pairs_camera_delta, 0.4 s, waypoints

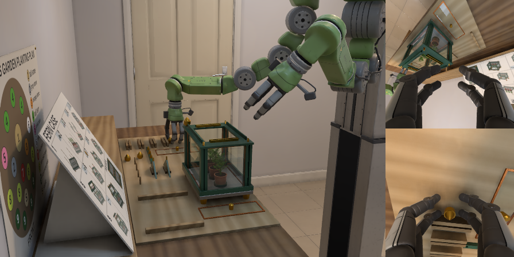R -87 49 1755, -4 97 25, 40 25 -88, 35, tips 18 -25 147, 18 26 147, -18 26 147, -18 -25 146. L 170 -54 1017, -57 66 48, -44 25 -86, 34, tips 18 25 146, 18 -25 147, -18 -25 147, -18 25 147. Base. Camera 550, -1 -96 -27

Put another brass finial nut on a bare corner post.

R: position x=+0 y=+0 z=+0 rotation rx=+0.0 ry=+0.0 rz=+0.1 grip=-15 thumb thumb_x=+0 thumb_y=+9 thumb_z=+0 index index_x=+0 index_y=-9 index_z=+0 middle middle_x=+0 middle_y=-8 middle_z=+0 ring ring_x=+0 ring_y=+8 ring_z=+0 | L: position x=+0 y=+0 z=+0 grip=+1 thumb thumb_x=+0 thumb_y=+0 thumb_z=+0 index index_x=+0 index_y=+0 index_z=+0 middle middle_x=+0 middle_y=+0 middle_z=-1 ring ring_x=+0 ring_y=+0 ring_z=+0 | base forward=+0 left=+0 turn_left=+0.0
